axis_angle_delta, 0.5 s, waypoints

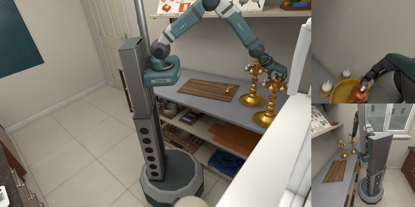R 699 25 301, 12 28 -95, 92 -38 0, 24, tips 15 20 124, 15 74 126, 6 43 71. Base. Camera 244 -1036 865, -21 82 -53, 98 15 -15

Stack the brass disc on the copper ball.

position: -0.5 -0.3 3.4; gripper: 2.5; thumb: 0.0 0.0 0.0; index: 0.0 0.0 0.0; middle: 0.0 0.0 0.3
base: 0.0 0.0 0.0
